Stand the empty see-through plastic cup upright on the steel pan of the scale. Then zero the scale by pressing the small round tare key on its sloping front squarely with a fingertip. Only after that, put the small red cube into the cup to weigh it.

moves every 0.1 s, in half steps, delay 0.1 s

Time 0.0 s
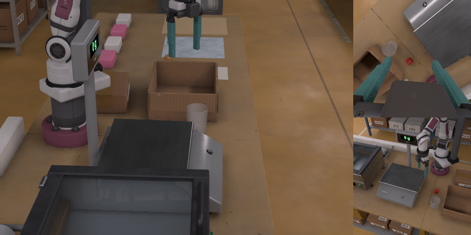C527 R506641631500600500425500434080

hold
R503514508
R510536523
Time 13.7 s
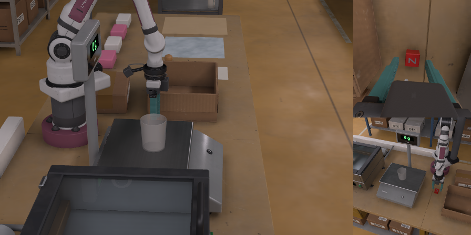C527 R484707656499600500485500401052

R500514500499498498500
hold
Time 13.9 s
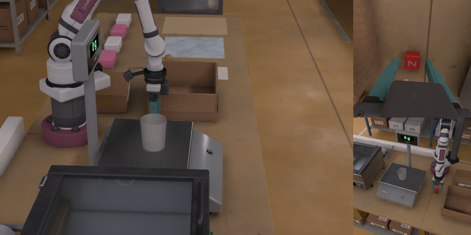C527 R484710656499600500486500401052

hold
R499500498500500500469
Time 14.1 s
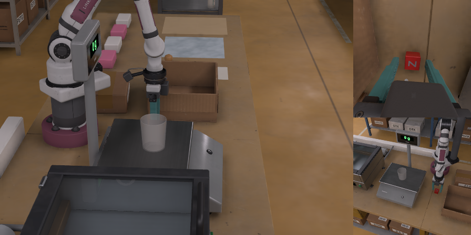C527 R484710656500600500486500401052

hold
hold
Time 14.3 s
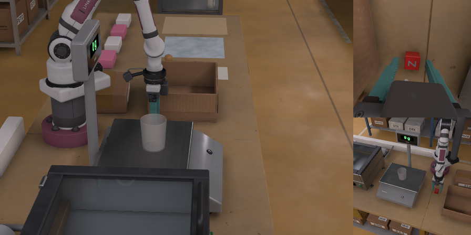C527 R484710656500600500486500401049

hold
hold
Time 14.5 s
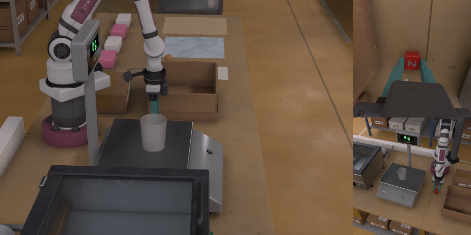C527 R484710656500600500486500401029

hold
hold
R500500500500500500490
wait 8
R500476500
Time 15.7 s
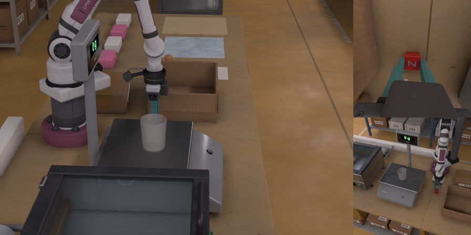C527 R484710656500600500486500401029

R501450494
R501430482500504500500
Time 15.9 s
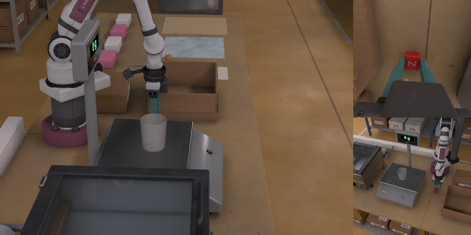C527 R484706655500600500486500401029

R502416469500510500500
R501414452501516502500
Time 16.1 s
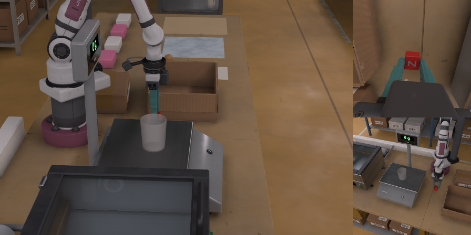C527 R484698653501600500484500401029

R502420439500522503500
R502428426498528501500
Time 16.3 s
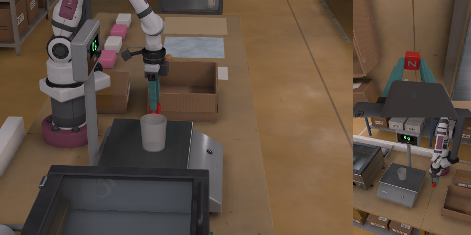C527 R485689647500600501478501403029

R502434419497532500500
R501440414497534502500
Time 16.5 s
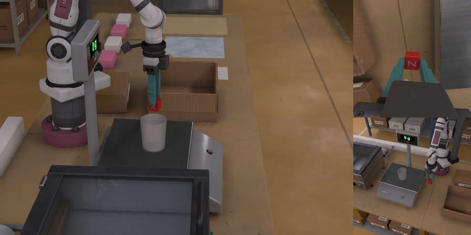C527 R485681639501600501467502406029

R501444414497534502500
R503444413497534502500
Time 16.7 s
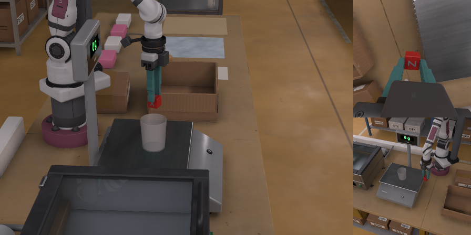C527 R485675630500600501455501411029

R503442413497534502500
R502444412497532500500
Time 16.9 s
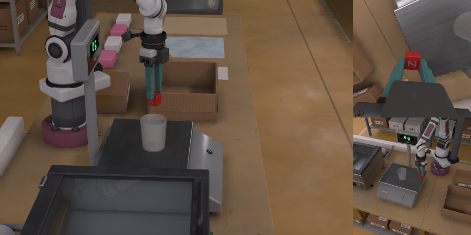C527 R485669621500600501444501417029

R502448409497530500500
R502460406498528501500
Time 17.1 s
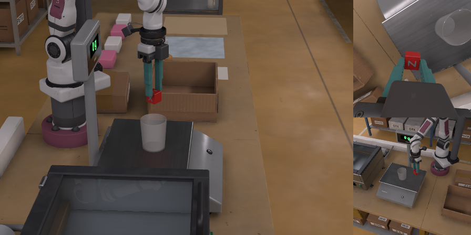C527 R485663612501600501435501424029

R502476406498522501500
R501494414497514500500
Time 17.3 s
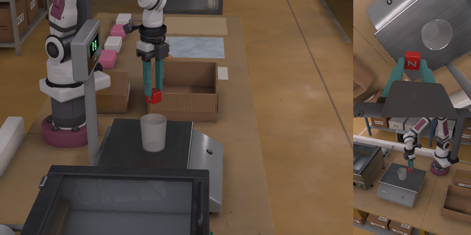C527 R485659602500600502428501431029

R501508427
R501514444
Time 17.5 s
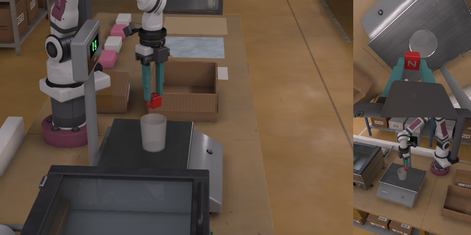C527 R485659593500600501425501434029

R500512460
R500508477
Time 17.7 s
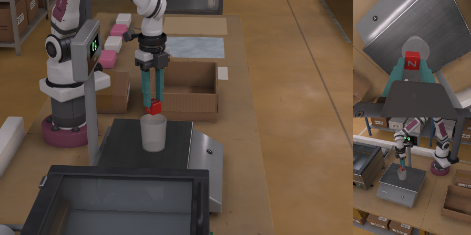C527 R485660588500600501425501434029

R501502492498500501500
hold
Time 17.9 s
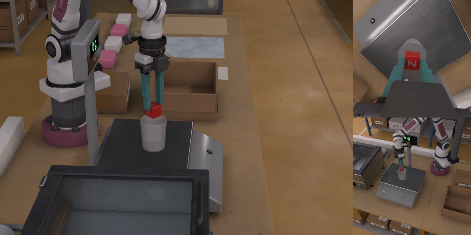C527 R485661586500600500425500434029

hold
R500524500
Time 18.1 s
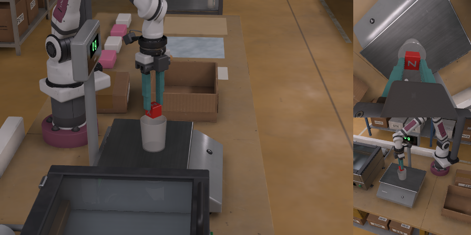C527 R485661586500600500425500434029

R500548500
R500554500
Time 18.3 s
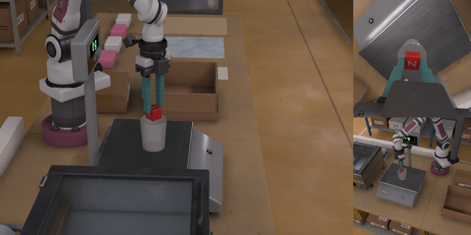C527 R485664586500600500425500434029

R500550500
R500542500
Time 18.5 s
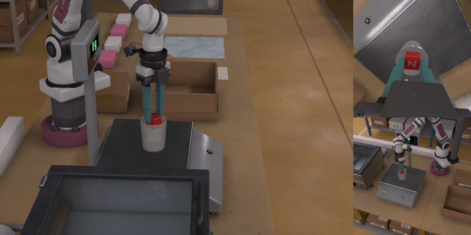C527 R485670586500600500425500434029

R500530500
R498516501
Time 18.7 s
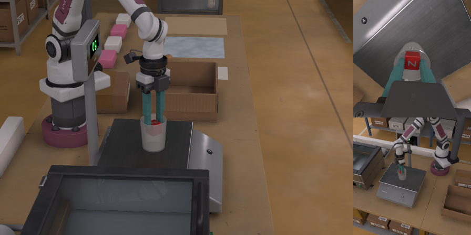C527 R485674586500600500425500434029

hold
hold
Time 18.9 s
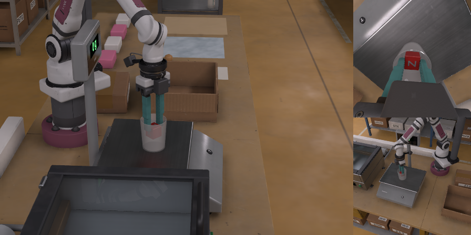C527 R485676586500600500425500434029

R500498500500500500510
R500498500500500500503
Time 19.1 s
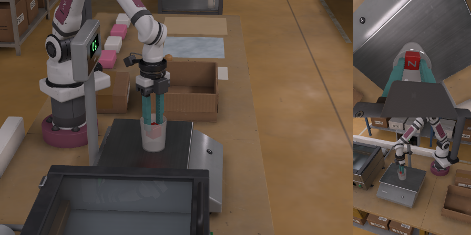C527 R485675586500600500425500434029

hold
hold
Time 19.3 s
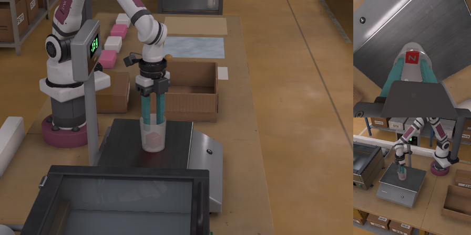C527 R485675586500600500425500434032

hold
hold
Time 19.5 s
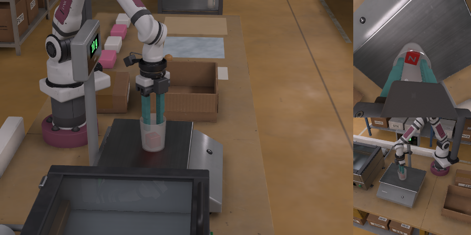C527 R485675586500600500425500434032

R502482499
R502460499
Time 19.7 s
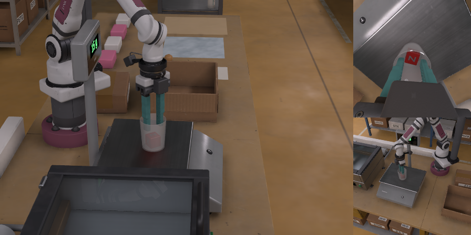C527 R485675586500600500425500434032

R500450500
R498454501
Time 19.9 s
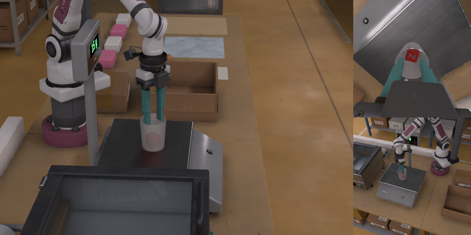C527 R485670586500600500425500434032

R500472500
hold
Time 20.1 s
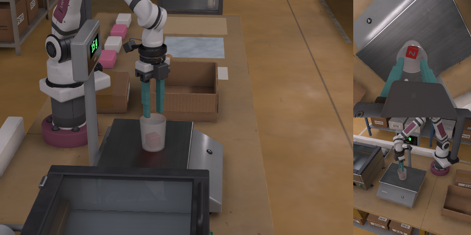C527 R485665586500600500425500434032

hold
hold
R500472500500500500540
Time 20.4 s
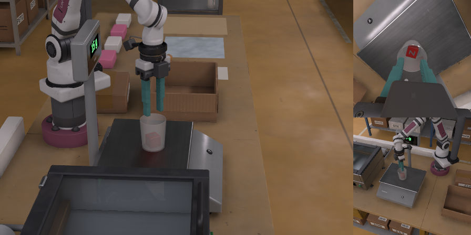C527 R485665586500600500425500434032

R500442500500500500540
R500424500500500500540
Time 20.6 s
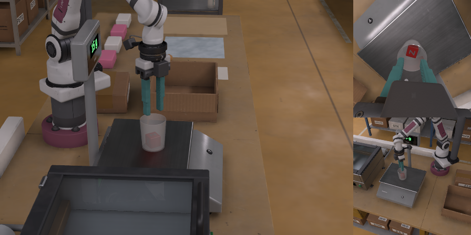C527 R485662586500600500425500434032

R500418500500500500539
R500428500
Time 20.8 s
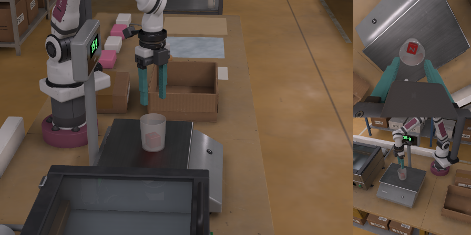C527 R485654586500600500425500434056

R500446500
R500470500
